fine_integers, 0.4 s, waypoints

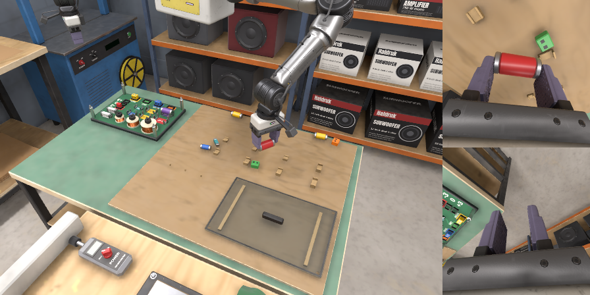R 360 -360 228, 0 0 -100, -38 -93 -1, 32. L 318 561 94, 0 1 -100, 90 -44 -1, 57. Base. Camera 1029 918 744, -60 -46 -66, -60 80 0
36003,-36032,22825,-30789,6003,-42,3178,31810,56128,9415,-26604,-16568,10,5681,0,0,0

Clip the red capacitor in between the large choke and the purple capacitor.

35996,-36027,22831,-30785,6001,-47,3177,33565,41482,9355,-28824,-12412,15,4683,-3,8,2
